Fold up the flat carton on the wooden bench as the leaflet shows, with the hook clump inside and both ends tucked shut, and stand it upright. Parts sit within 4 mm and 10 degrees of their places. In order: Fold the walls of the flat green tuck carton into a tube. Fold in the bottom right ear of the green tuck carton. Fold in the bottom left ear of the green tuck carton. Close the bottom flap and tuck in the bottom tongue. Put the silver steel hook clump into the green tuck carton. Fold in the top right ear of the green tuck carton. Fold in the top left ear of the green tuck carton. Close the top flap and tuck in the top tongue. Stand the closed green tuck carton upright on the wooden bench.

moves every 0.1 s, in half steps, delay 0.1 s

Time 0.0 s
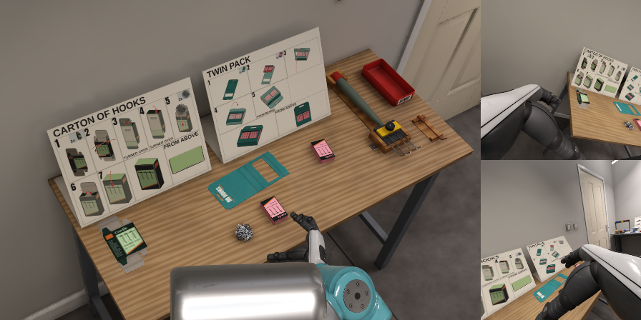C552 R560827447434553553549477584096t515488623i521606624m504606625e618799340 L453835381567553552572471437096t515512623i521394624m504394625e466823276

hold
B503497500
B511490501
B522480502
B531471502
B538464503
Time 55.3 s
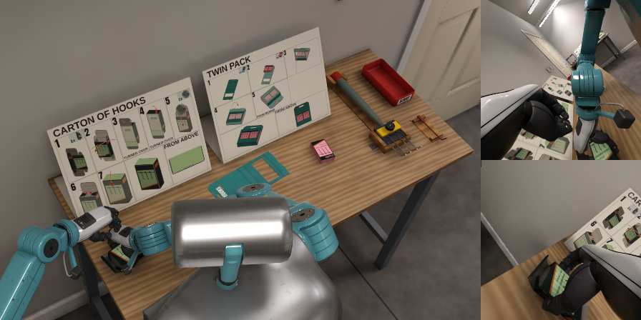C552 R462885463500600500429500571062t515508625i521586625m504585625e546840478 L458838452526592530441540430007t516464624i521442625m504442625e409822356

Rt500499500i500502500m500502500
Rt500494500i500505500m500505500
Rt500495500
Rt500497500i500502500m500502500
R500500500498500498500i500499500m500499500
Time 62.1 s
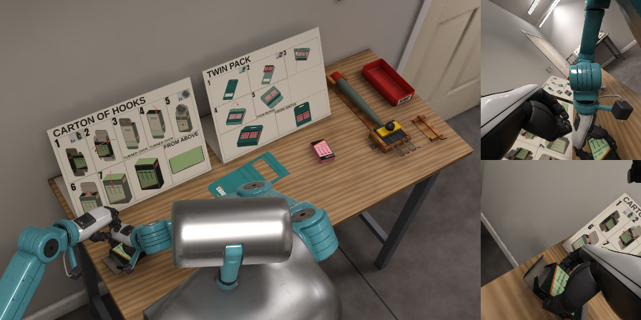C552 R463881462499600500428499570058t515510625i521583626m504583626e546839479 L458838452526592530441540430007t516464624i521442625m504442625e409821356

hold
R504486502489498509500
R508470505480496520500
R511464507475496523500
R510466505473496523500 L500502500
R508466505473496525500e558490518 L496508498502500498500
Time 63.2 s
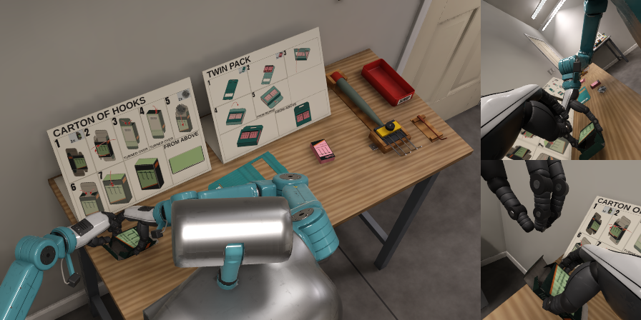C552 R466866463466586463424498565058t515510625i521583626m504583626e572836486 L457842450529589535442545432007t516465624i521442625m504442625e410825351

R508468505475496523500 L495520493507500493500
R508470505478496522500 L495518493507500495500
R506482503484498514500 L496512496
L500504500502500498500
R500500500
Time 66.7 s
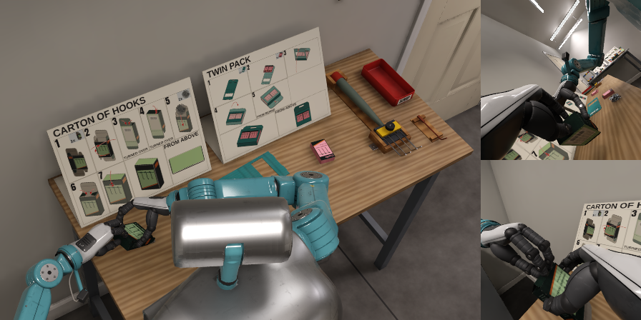C552 R467858463453571447423497564058t514509624i521582626m504582625e580834486 L462852456543575550452566442010t515466625i521441626m504441626e419839350

L507478507482500516500t501498499m500502499
L507480509482500514500m500500499
L507492509489500509500t501498499i501499500m500499500
L509502507
L508508505
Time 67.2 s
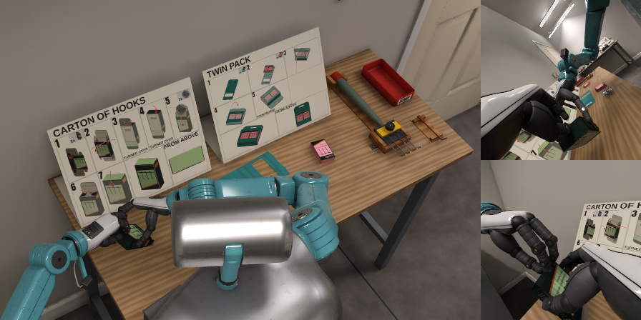C552 R467858463453571447423497564058t515509624i521582626m504582625e580834486 L464849458535584541446554435008t515464624i521442626m504442625e414831356

L506510505
L508512505
L506512505t500499500
Rt505532494i499480497m500489498 L504508502
hold
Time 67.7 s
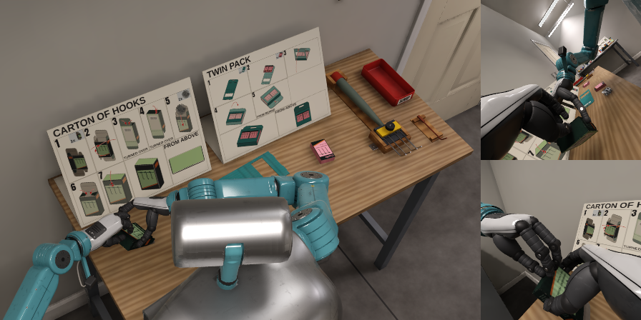C552 R467859463453571447423497564058t513509624i521582626m504583625e580834486 L465851459535584541446554435008t515464624i521441626m504442625e415832357

hold
R488510501509504491500 L489484489498494500500t500506500i500494500m500494500e488482485
R477524504518508480500t507532494 L476468477496486500500t500514500i500489500m500489500
R473534507523510472500 L469472474494478499500t500518500i500484500m500485500
R475536509525510473500 L470486481492472499500t500519500i500482500m500484500
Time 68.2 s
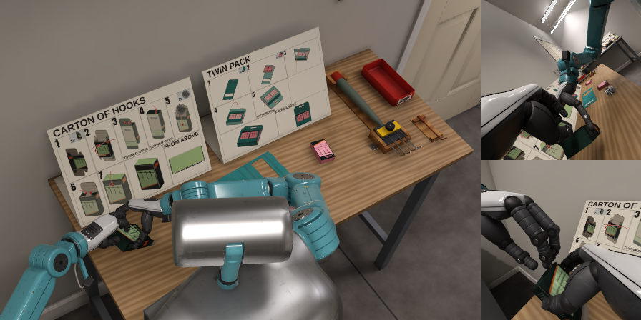C552 R463864464461581457426499567058t518509625i520583626m504582625e572836486 L461847455531586541452552429029t515475624i522431626m504432625e412828351

R475534511525512475500t500532494 L471496485490470499500t500518500i500482500m500482500
R475534509525512475500e430502494 L473502487490468499500t500518500i500482500m500481500
R475534507525510473500 L473504487490466501500t500517500i500483500m500482500
R475536509525510473500 L473504487488464501500
R473536509525510473500 L473504489490464499500
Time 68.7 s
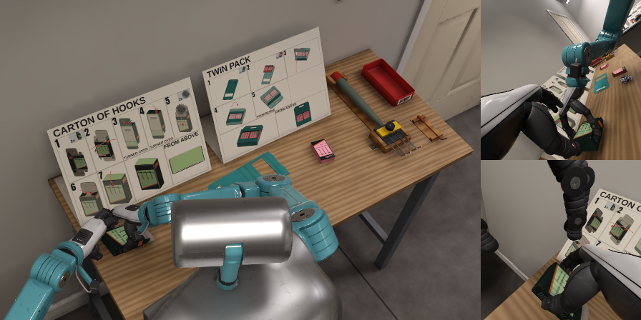C552 R457874468479596480433501574058t517509624i520583626m504582625e553837483 L453847451518590540477544413082t515501624i522404626m504405626e412828345

R475536507525510475500 L473504489490466499500
R477534506522510478500t500532494i500480497 L471504487490466501500
R483532504518508482500 L473504489488464501500
R490530503511504489500 L473504489488464501500
R494528503505502494500 L473504489490466501500
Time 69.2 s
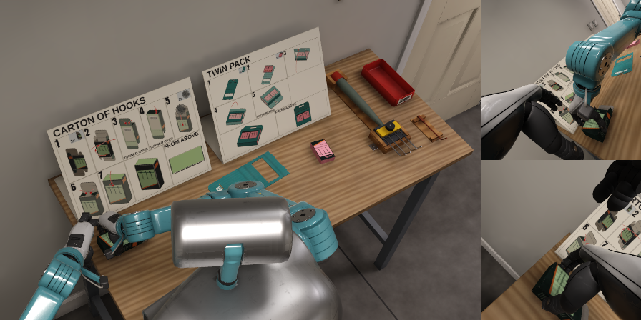C552 R453883470497600499439499579058t516509624i520583626m504582625e539837477 L445848448506593535507535406085t515503624i522403626m504403625e415833344

R498518502 L473504489490466501500
L473504489490466501500
Rt500532494i500480497 L471504489490466501500
L473504489490466501500
L473504489488466501500
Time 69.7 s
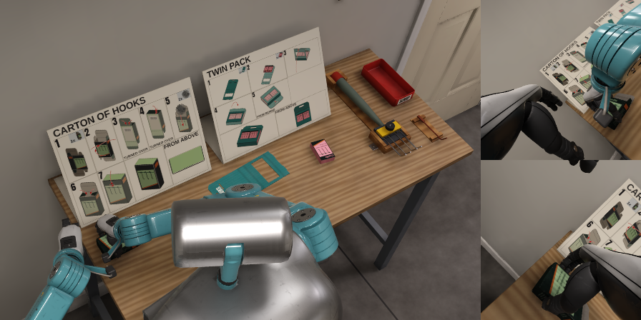C552 R453885471498600499439499579058t516510624i521583626m504582625e538838476 L437849444496596527536526411085t515503624i522403626m504403625e417836348

L473504489488466501500
L471506489488464501500e503502528
L473504491490468501500
L485502494494480501500
hold
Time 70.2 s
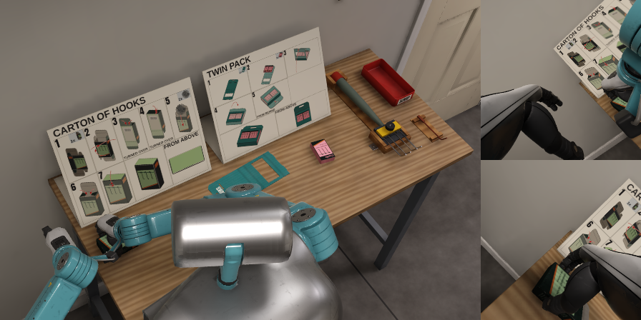C552 R453885471498600499439499579058t515510624i521583626m504582625e538838476 L430851441490598516560519422085t515503624i522403626m504403625e418837354

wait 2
Rt500516498i500490499m501494499
Rt501500500i500500501m500499500
Rt500499500i500501500m500501500
Rt500499500i500502500m500502500
Rt500499500i500502500m500502500
Rt500498500i500503500m500503500
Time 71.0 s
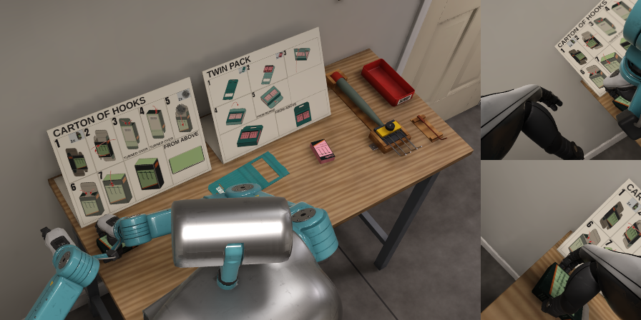C552 R453885471498600499439499579064t515506624i521586626m504585625e539838476 L430851441489598516560519422085t515503624i522403626m504403625e418837355

Rt500492500i500508500m500508500
Rm500508500
Rt500495500
Rt500499500
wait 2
R506482501
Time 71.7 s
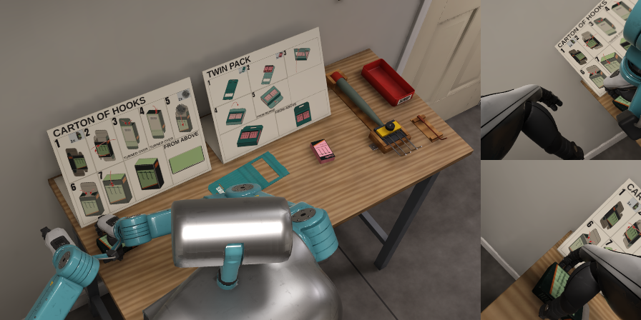C552 R453885471498600499439499579078t515500624i521593626m504593625e539838476 L430851441489598516560519422085t515503624i522403626m504403625e418837355

R516450504498498502500e513482526
R537438510491492505500e542478541 L509506511498500500500
R562456519485488508500e582486545 L527518533494500499500
R586478525481484512500e618490543 L541528549492500499500
R600494527476480514500e643486538 L547530551492500499500
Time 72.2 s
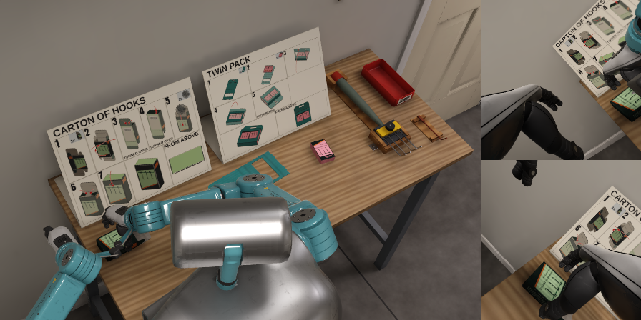C552 R462874473493599492434502575078t515500624i521593626m504593625e555834486 L433853446490599513560516422085t515503624i522403626m504403625e422839362

R606502527474478515500e656474529 L545528549492500499500
R608504528474478515500 L543530549492500499500
R608502528474478515500 L545530549492500497500
R608502528474480515500 L545528551492500497500
R604502527476480516500 L541528549492500499500
